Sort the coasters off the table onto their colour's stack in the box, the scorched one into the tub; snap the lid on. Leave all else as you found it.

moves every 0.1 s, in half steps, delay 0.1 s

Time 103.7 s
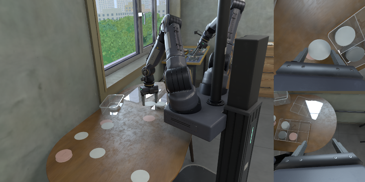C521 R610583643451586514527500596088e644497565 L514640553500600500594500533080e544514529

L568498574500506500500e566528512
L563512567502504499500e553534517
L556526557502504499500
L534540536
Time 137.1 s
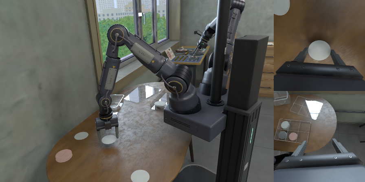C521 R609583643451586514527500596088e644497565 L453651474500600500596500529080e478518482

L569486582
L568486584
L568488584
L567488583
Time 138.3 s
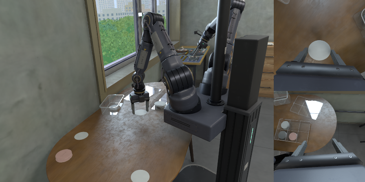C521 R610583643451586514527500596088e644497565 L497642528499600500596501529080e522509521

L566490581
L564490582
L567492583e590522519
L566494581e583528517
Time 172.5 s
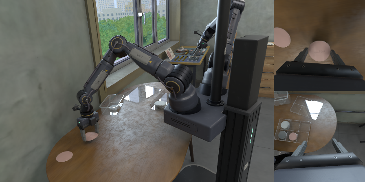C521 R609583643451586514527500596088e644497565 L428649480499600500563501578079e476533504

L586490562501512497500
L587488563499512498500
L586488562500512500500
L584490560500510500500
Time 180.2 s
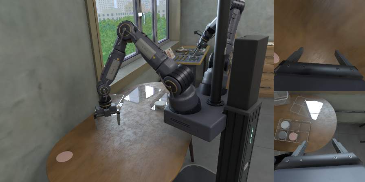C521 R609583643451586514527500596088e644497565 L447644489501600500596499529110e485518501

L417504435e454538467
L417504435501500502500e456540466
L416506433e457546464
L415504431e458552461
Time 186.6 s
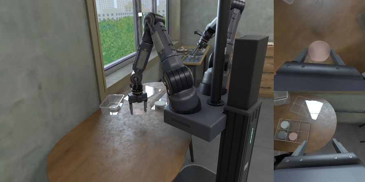C521 R610583643451586514527500596088e644497565 L495642526500600500596501529079e523510522

L583490563e598504518
L584490562e599508513
L582492561e596512508
L582494561e590518504
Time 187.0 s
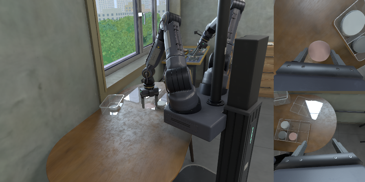C521 R610583643451586514527500596088e644497565 L514640541499600500596501529079e545511527

L582496561e586520499
L583498563e581524497
L583498563e576528494
L584498562e569530495
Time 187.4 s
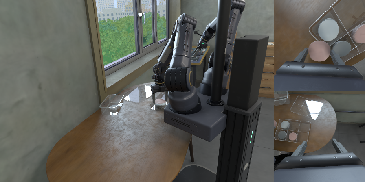C521 R610583643451586514527500596088e644497565 L532639555499600500596501529079e565516526

L584498562e563532495
L584498562e557534496
L584500562e553538497
L582504561e546542500
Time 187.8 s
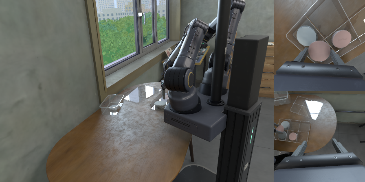C521 R610583643451586514527500596088e644497565 L550639569499600500596501529079e580523525

L575514555e535546507
L562526546e525548513
L537542526e512544519
L512550508e502538521
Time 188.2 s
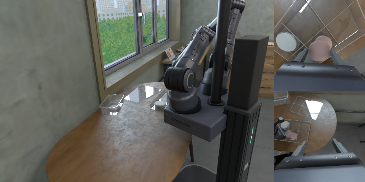C521 R610583643451586514527500596088e644497565 L567643581499600500596501529079e589532526

L501542502e499528518
L500526500502500499510e498518512
L498514496e497510508
L498504496e499504503
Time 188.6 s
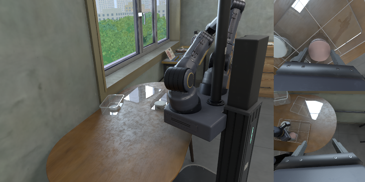C521 R610583643451586514527500596088e644497565 L569652583500600500596500529079e589539530

Le500500500
hold
hold
hold
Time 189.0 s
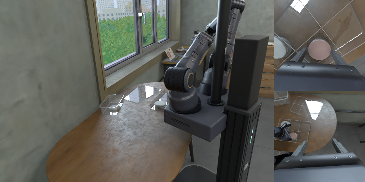C521 R610583643451586514527500596088e644497565 L568652583500600500596500529089e589539530

hold
hold
hold
L498498496
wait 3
L499488498
L499474498
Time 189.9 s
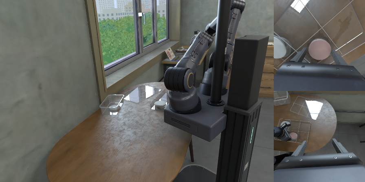C521 R610583643451586514527500596088e644497565 L568652583500600500596500529089e588539530

L501458497
L501444497e505472481
L501436497e503468477
L499436498e502468478
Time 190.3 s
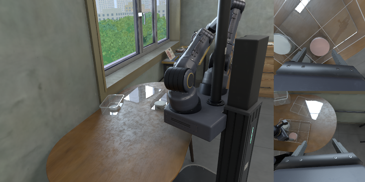C521 R610583643451586514527500596088e644497565 L568644583500600500596500529089e589534527

L498450496e499476483
L501466497e500486489
L501484497e500494496
L499494498
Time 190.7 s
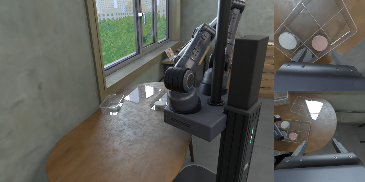C521 R610583643451586514527500596088e644497565 L568633583500600500596500529089e589528523

hold
hold
B500499501
B501491506
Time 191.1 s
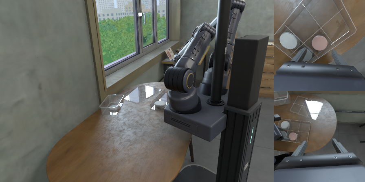C521 R610583643451586514527500596088e644497565 L568633583500600500596500529089e589527522

B503477514
B506462524
L503500503 B508453530
B508449533
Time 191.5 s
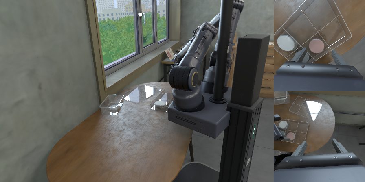C521 R609583653450586512522500598088e647497574 L571633590500600500594500534089e593528529

B507453530
B506463524
B504476516
hold
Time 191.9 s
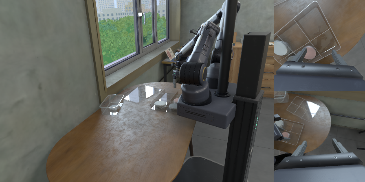C521 R607583670449586507514500599088e652497595 L575633604500600500591500542089e602527546

hold
hold
hold
hold
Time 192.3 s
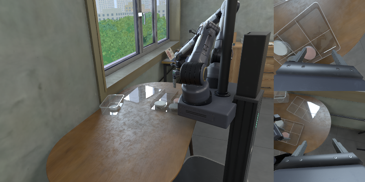C521 R606582669449586507513500599088e652497597 L574632604500600500591500542089e603527547

hold
hold
R486508497500500500512 L483498496500500500512
R470522500501498497500 L462498498500502500500
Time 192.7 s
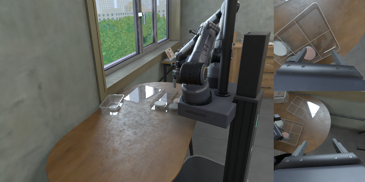C521 R606583670449586507514500599088e652497597 L574633604500600500591500542089e603527547

R451538501502490495500 L437500500500508500500
R435550501503482492500 L417500498500516500500
R427558502505476487500 L403500497500526500500
R425560501508472484500 L400498498502532499500e429496523
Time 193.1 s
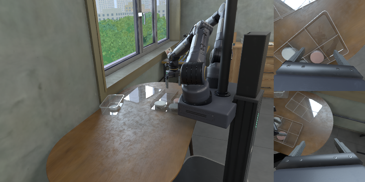C521 R595593671453588503504498600100e652501605 L559633604500600500594500534101e594526551

R426558500508470484500 L402498498500534500500
R427558502506470482500 L402498498501534502500
R429558501506470482500 L402498498501534502500
R426560500508470484500 L397500497500536500500
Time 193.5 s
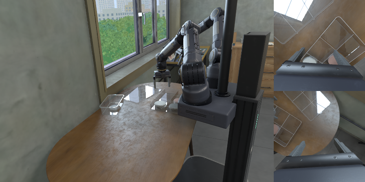C521 R578606672465594498480495598100e645510619 L537633604500600500600500508101e578525556

R430556503508470484500 L402500498500534500500
R430556503508470484500 L402498498500534500500e426516509
R430556503506470484500 L403498497500534500500e429518506
R429558501506470482500 L402498498501536502500e424522504
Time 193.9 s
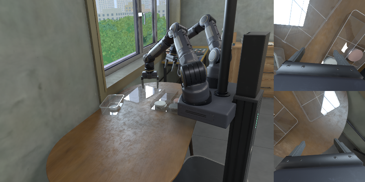C521 R562620673478597496457494590100e629520631 L515633605500600500598500482101e560527558

R427558502508470482500 L400498498503536501500e422526500
R428556504508470484500 L402500498502534499500
R428556504508470484500 L402500498500534500500
R431558505507472486500 L403500497501534502500
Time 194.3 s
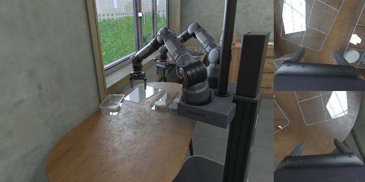C521 R546633674492600497437497577100e610534637 L492633605501600500590499456101e542532558

R432562504504480490500 L403502497501532502500
R439562504503488492500 L403506497500530500500
R458552502503494497500 L419520497500522500500
R478538500 L438534498501514502500
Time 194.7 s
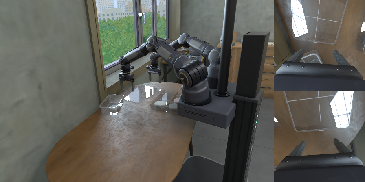C521 R532647676500600499426501568100e592551636 L471634605500600500577499436101e525543556

R493518499 L471552499
L490564498
L499556498502500499500
L501540497
